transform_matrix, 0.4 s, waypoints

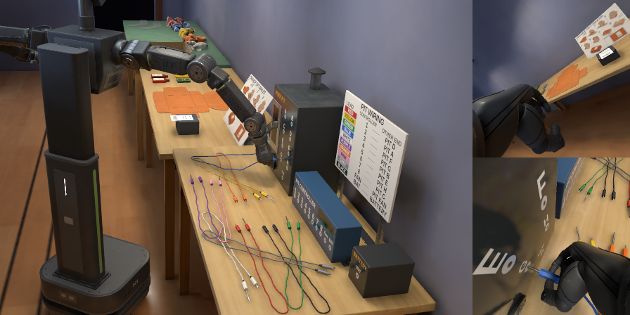R 151 -805 97, 68 -8 -73, -67 -47 -58, 4, tips 13 26 90, 15 47 92, 5 38 53, -8 36 47, -19 35 42. L 299 404 247, 32 -14 -94, -85 40 -35, 13, tips 14 -21 91, 14 -58 91, 5 -37 62, -9 -34 56, -18 -33 50. Base. Camera -1698 -1345 994, 85 32 -42, 38 -92 5
right matrix: 0.294 -0.671 0.681 0.151 -0.882 -0.465 -0.077 -0.805 0.369 -0.578 -0.728 0.097; gripper: 0.004; thumb: 0.013 0.026 0.090; index: 0.015 0.047 0.092; middle: 0.005 0.038 0.053; ring: -0.008 0.036 0.047; little: -0.019 0.035 0.042
left matrix: -0.423 -0.849 0.316 0.299 -0.906 0.398 -0.143 0.404 -0.005 -0.347 -0.938 0.247; gripper: 0.013; thumb: 0.014 -0.021 0.091; index: 0.014 -0.058 0.091; middle: 0.005 -0.037 0.062; ring: -0.009 -0.034 0.056; little: -0.018 -0.033 0.050
base: 0.000 0.000 0.000

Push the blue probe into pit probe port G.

right matrix: 0.298 -0.666 0.684 0.148 -0.879 -0.471 -0.075 -0.799 0.372 -0.579 -0.726 0.097; gripper: 0.009; thumb: 0.013 0.022 0.090; index: 0.015 0.051 0.092; ring: -0.008 0.036 0.048; little: -0.018 0.035 0.042
left matrix: -0.423 -0.849 0.316 0.300 -0.906 0.398 -0.143 0.402 -0.005 -0.347 -0.938 0.247; index: 0.014 -0.057 0.091; ring: -0.009 -0.034 0.055; little: -0.018 -0.033 0.049
